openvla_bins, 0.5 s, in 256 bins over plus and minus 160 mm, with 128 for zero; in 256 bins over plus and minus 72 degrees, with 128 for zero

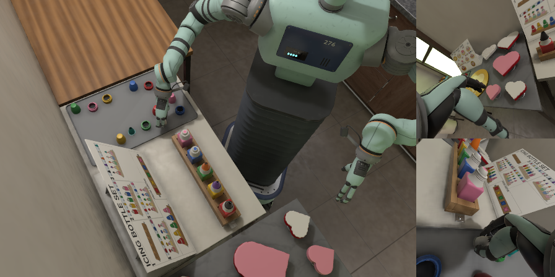R -172 -68 1250, -7 43 90, -24 87 -44, 17, tips 13 25 104, 18 55 105, 4 55 105. L 400 135 958, -7 44 90, 31 -85 43, 81, tips 13 10 103, 18 -89 104, 3 -90 105. Base. Camera 1137, 7 -44 -90

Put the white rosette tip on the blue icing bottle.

148 154 59 128 128 128 7 129 130 127 128 127 128 128 128 128 128 128 128 128 128 128 255 128 128 128 128 128 128 128 128 128 128 128 128
